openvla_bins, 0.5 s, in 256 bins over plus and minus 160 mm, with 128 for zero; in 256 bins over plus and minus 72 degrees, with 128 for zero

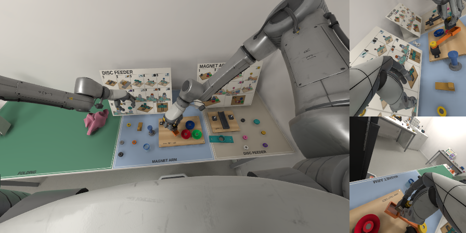R -4 53 643, 0 54 84, -81 49 -32, 18, tips 15 32 134, 25 66 135, 3 65 135, -11 47 60. L -282 -55 702, 0 54 84, -81 49 -31, 41, tips 14 -22 134, 25 -79 136, 7 -80 135, -11 -43 71. Base. Head -5 57. Camera 693, 0 -54 -84

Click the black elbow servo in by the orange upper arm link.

129 128 129 128 128 128 7 126 127 129 128 128 128 128 128 128 128 128 128 128 128 128 128 128 128 101 128 128 128 128 128 128 128 128 128 128 128 128 128 128 128 128 128
